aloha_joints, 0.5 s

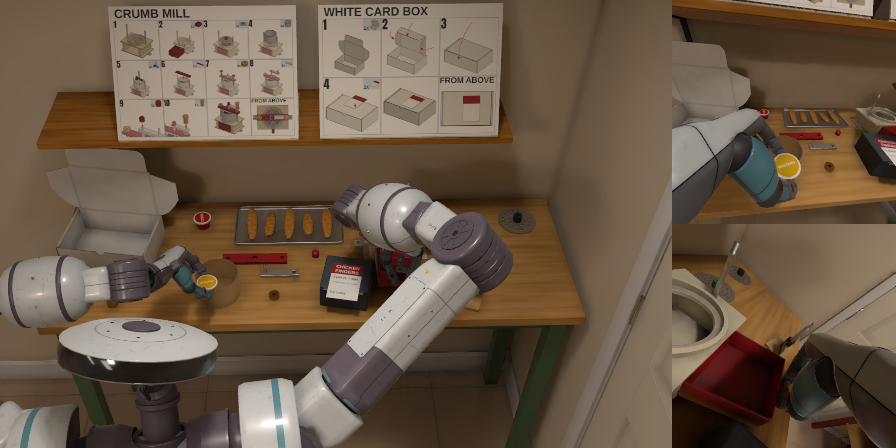R joints 2 128 17 107 93 -94 130, 617 -547 908, -19 1 -98, -19 -98 3, 0, tips 21 45 153, 24 73 154, 9 56 78. L joints 127 43 -83 135 53 -70 113, 611 -69 975, 3 -57 -82, -100 -5 0, 23, tips 22 -28 153, 22 -87 154, 9 -56 79. Torso joints 285. Base. Camera -604 -189 2303, 71 -11 -69, -15 -99 1
[2.216, 0.749, -1.447, 2.360, 0.920, -1.219, 1.979, 0.19, 0.022, -0.028, 0.153, 0.022, -0.087, 0.154, 0.009, -0.056, 0.079, 0.036, 2.239, 0.290, 1.867, 1.623, -1.648, 2.268, 0.00, 0.021, 0.045, 0.153, 0.024, 0.073, 0.154, 0.009, 0.056, 0.078, 0.285, 0.000, 0.000, 0.000]

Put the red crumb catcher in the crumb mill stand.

[2.216, 0.750, -1.447, 2.360, 0.920, -1.219, 1.979, 0.07, 0.023, -0.037, 0.152, 0.023, -0.077, 0.153, 0.009, -0.056, 0.079, 0.020, 2.248, 0.299, 1.845, 1.625, -1.641, 2.260, 0.00, 0.028, 0.075, 0.140, 0.030, 0.043, 0.141, 0.009, 0.056, 0.078, 0.285, 0.000, 0.000, 0.000]
